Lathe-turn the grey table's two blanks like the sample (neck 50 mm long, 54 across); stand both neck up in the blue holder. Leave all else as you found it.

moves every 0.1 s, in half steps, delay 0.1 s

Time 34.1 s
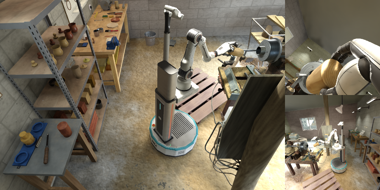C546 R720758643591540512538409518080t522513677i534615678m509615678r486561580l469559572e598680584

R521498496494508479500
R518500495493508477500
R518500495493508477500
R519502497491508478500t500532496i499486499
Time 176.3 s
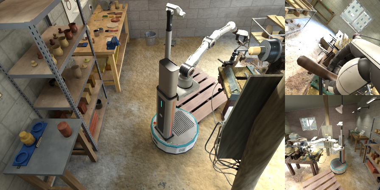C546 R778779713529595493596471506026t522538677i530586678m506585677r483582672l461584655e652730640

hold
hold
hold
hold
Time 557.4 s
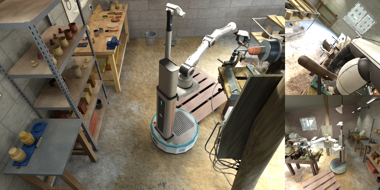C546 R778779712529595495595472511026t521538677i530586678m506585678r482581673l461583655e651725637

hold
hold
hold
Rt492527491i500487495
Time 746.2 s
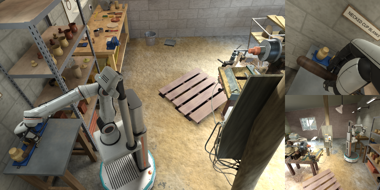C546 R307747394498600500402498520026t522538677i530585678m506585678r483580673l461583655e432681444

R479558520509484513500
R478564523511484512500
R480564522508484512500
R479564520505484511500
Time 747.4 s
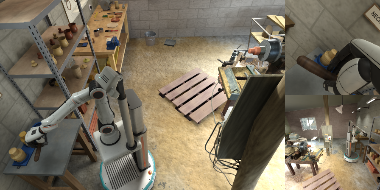C546 R290791408480598504403481483026t522538677i530585678m506585678r483580673l461583655e420680437

R473560527493488499500t499528492i499488495
R474560529490488498500
R474558529488488499500
R474556529487488497500
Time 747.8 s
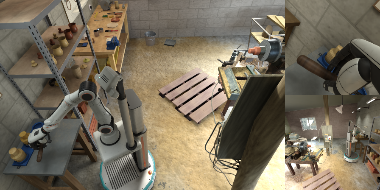C546 R285805412482598495405481475026t522538677i530585677m506584678r483580672l461583655e405681435

R472558530487490497500
R474562529485490497500
R474562529483488497500
R476562528482488500500
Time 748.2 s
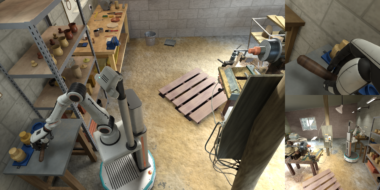C546 R279819417486597482407481468026t522538677i530586677m506584678r483580672l461583655e385686439

R479560524485492501500
R486558516489494501500
R493554508494496501500
R498544505
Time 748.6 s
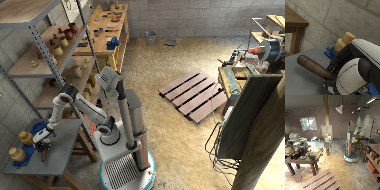C546 R276832420488595472409478465026t522538677i530586677m506584678r483580672l461583655e370694445

R501532502
R503516501
hold
hold
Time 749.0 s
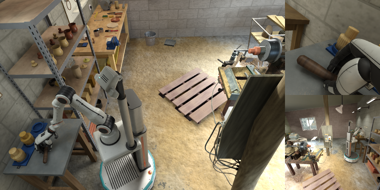C546 R276837421487595472409477465026t522538677i530585677m506584678r483580672l461583655e366697445

hold
hold
hold
R502498499
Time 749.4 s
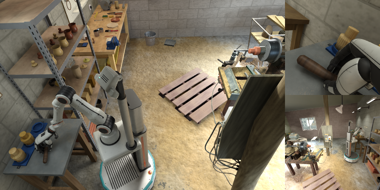C546 R276837421487595472409477465026t522538677i530585677m506584678r483580672l461583655e366697445

R501496497
hold
hold
R503498501
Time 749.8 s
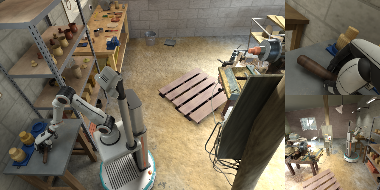C546 R276837420487595472409478465026t522538677i530585677m506584678r483580672l461583655e366697445

hold
hold
hold
R502498499
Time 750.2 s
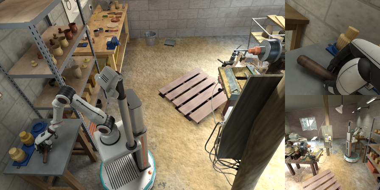C546 R276837420487595472409477465026t522538677i530585677m506584678r483580672l461583655e366697445

R503502501
R503504501
R503506501
R502504499
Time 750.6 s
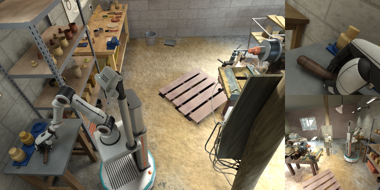C546 R276838420487595472409477465026t522538677i530585677m506584678r483580672l461583655e366697445

R502504499498500501500
R503504501
R503498501500500500500
hold
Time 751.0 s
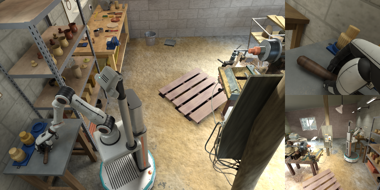C546 R276839421487595472409477465026t522538677i530585677m506584678r483580672l461583655e365698445

hold
Rt498528492i500489497
hold
hold
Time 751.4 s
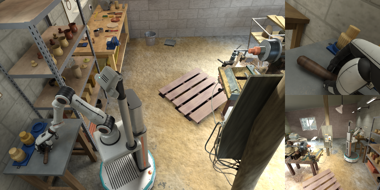C546 R276839420487595472409477465026t522538677i530586678m506584678r483580672l461583655e365698445

hold
hold
Rt498524494i499490497m500491496r500497499
Rt499510498i500496499m500496499r500499500
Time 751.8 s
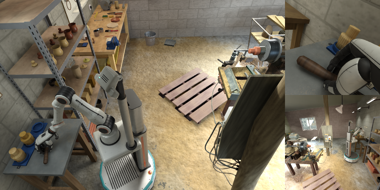C546 R276839420487595472409477465026t522538677i530586678m506584678r483580672l461583655e365698445

Rt500499500i500501500m500501500r500501500
Rl500501500
Rt500499500i500502500m500502500r500502500l500503500
Rt500499500i500502500m500502500r500503500l500504500
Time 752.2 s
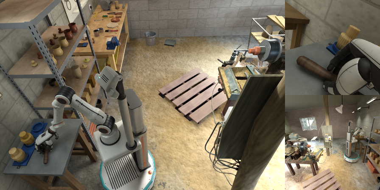C546 R276839420487595472409477465030t522535677i530587678m506586678r483581672l461584655e365698445

Rt500497500i500505500m500505500r500505500l500506500
Rt500492499i500512500m500513500r500511500l501511500
Ri500511500m500513500r500511500l501512500
Rt500496500i500508500r500512500l500512500
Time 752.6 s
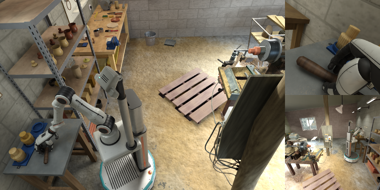C546 R276839420487595472409477465044t522530676i530596678m506595678r483590672l461594655e365698445

Rr500510500l499509500
hold
Rt499500500
Rt499501500
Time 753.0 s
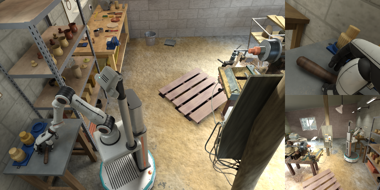C546 R276839420487595472409477465052t522528677i530601678m506601678r483602672l461605655e365698445

hold
hold
R501498502
R501480502
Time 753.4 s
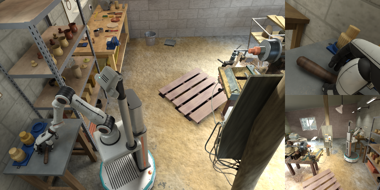C546 R276839420487595472409477465051t521529677i530601678m506601678r483602672l461605655e365698445

R500458500498500501500
R503438501t500502500
R504428500496502500500t500503500
R508434498490508503500
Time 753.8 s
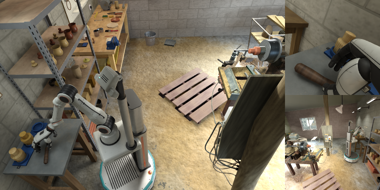C546 R276827421486595470409476466049t521531677i530601678m506601678r483602672l461605655e374692444

R508452498482512505500
R506474499484508504500
hold
hold
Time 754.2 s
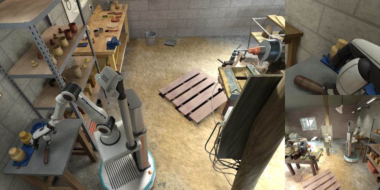C546 R277820420482591463408471474048t521532677i530601678m506601678r483602672l461605655e378690444

R502500499
R502498499
hold
Rt500499500i500502500
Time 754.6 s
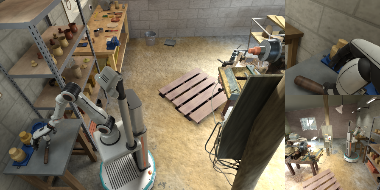C546 R277820420482591463408471474048t521532677i530601678m506601678r483602672l461605655e378690444

Rt500490502i500512503m500507501r500494498l501499499
Rt500475502i501524503m501522502r501471482l504482495
Rt500461500i503537500m502530503r503455452l508459476
Rt501468498i503533496m503535500r503464438l509453445
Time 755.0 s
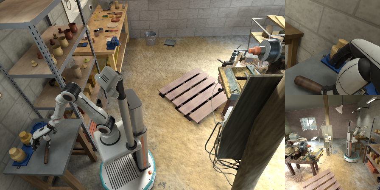C546 R277820420482591463408471474083t521514679i531621681m506616680r483580660l463592652e378690444

Rt501478496i502520496m502527497r502487447l505473444
Ri501508498m501516497r501499476l501494460
Rr500500493
Rr500500497
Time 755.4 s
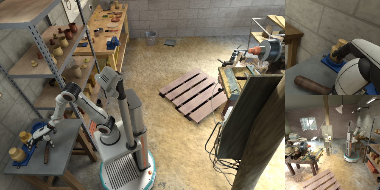C546 R277820420482591463408471474136t522485675i533648677m509649678r486555599l470555588e378690444

Rr500500497l500500497
Rt500503501i500499500m500499500r500502496
R505496497493506504500t500511501i500494500m500494500
R510490493481514507500t500516501i500490500m500488500
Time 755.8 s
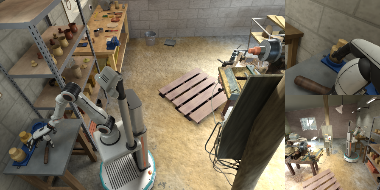C546 R277820419481590461408470476135t522489676i533643679m509647678r486557595l470555585e378690444

R516488492476520510500t499513500i500491499m500488500
R516486492477522512500t499512500i500491499m500488500
R516486492478520514500t500513500i500489500m500488500
R515488490480520514500t500515500i500487500m500488500
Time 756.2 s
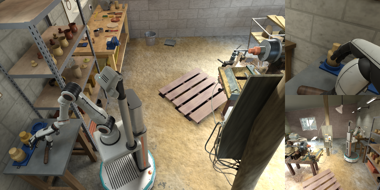C546 R279816417466580451409459497101t521507677i533629678m509631678r486557594l470555585e378689444

R514488488486520516500t500513500i500487500m500488500
R515488486490518516500t500511500i500488500m500488500
R516488487495518516500t500502500i500495500m500488500
R513486486497518517500t500501500i500495500m500495500
